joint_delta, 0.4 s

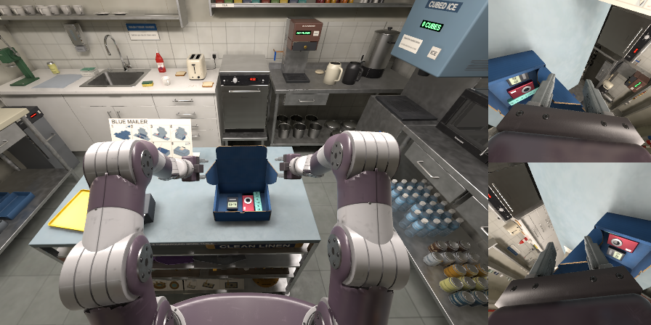R joints 5 35 6 104 -74 -25 -22, 609 -149 1080, 65 35 -68, -72 -1 -70, 55. L joints 8 24 28 91 -79 -26 -18, 606 170 1073, 66 -34 -67, 72 1 70, 55. Torso joints 782. Base. Head 0 43. Camera 25 0 1663, 73 0 -69, 0 -100 0

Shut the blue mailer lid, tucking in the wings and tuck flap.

R501568411458205447826500 L499597354501242444787500
